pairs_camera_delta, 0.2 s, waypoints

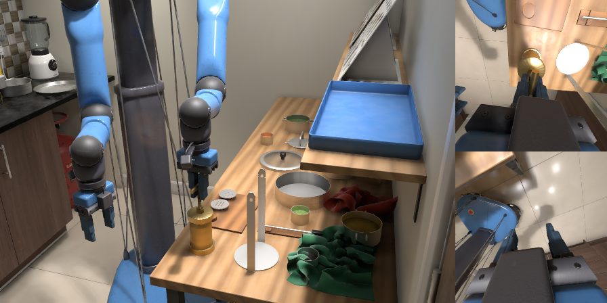R -331 202 1128, 2 91 41, -50 36 -79, 59. L -75 109 1146, 2 92 40, 92 14 -37, 15. Base. Camera 740, -2 -91 -41

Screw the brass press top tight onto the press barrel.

R: position x=+0 y=+0 z=+0 rotation rx=+0.0 ry=-0.1 rz=-0.2 | L: position x=+0 y=+4 z=+1 rotation rx=-0.1 ry=-5.1 rz=-2.3 grip=-15 | base forward=+0 left=+0 turn_left=+0.0
